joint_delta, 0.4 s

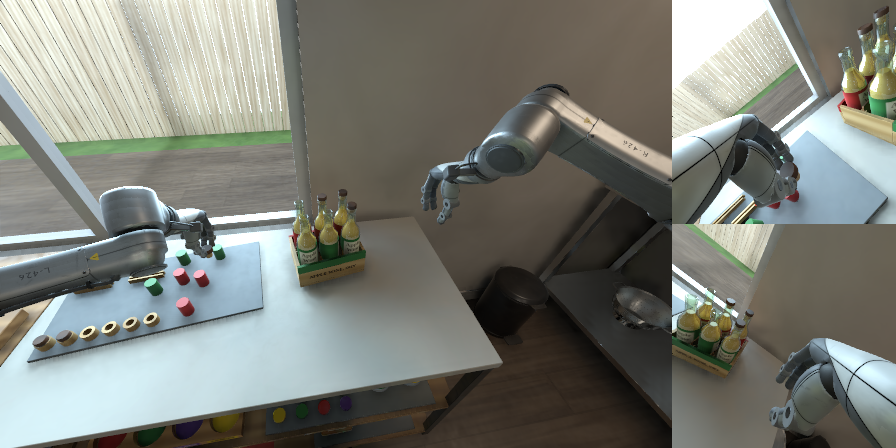R joints 60 66 -37 110 -114 82 -138, 605 -219 1132, 0 0 -100, 98 18 0, 35, tips 14 25 134, 26 76 136, 7 77 135, -11 44 71. L joints 36 76 -46 130 40 -72 71, 590 336 1023, 3 0 -100, -100 -8 -3, 19, tips 16 -33 134, 26 -68 135, 6 -67 135, -11 -47 60. Torso joints 779. Base. Camera 140 2 1487, 76 1 -65, 1 -100 0

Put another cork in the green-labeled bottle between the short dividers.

R499501501500501499500501t500500500m500501500r500500500 L624390470470545438440485t501472489i497516494m500512495r500501500 B500500500
